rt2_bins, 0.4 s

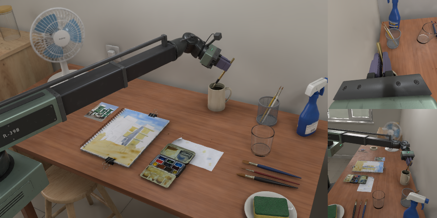R 893 -420 209, 15 -87 -47, -99 -17 1, 7. Camera -287 -833 839, 71 44 -56, 49 -87 -6

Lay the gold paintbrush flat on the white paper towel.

0 128 128 159 128 128 128 242
